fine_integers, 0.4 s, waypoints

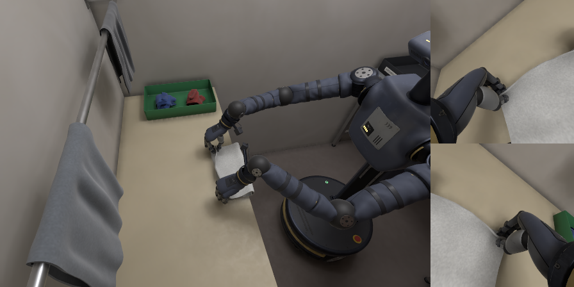R 720 -140 835, -5 9 -99, 100 5 -5, 2, tips 15 36 124, 21 53 126, 3 53 125, -13 53 122, -28 82 111. L 708 76 835, -5 -9 -99, -100 -5 5, 1, tips 16 -37 124, 21 -52 126, 4 -53 125, -13 -55 122, -29 -56 110. Base. Camera 814 494 1636, -10 -64 -76, -99 15 0
71999,-13990,83463,-20944,-22023,-453,154,1514,3622,12408,2144,5277,12555,283,5275,12472,-1306,5263,12187,-2803,8200,11068,70837,7645,83473,22067,-20931,393,71,1566,-3714,12381,2077,-5248,12558,382,-5321,12497,-1308,-5482,12246,-2932,-5576,11010,0,0,0

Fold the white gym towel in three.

72415,-13948,83758,-20940,-22030,-458,2437,1514,2722,12408,2064,6607,12593,436,6598,12567,-1275,6635,12175,-2733,6852,10909,71169,7656,83684,22067,-20928,389,2444,1480,-2773,12397,2084,-6733,12536,382,-6721,12497,-1279,-6624,12160,-2799,-6836,10879,-8,0,0
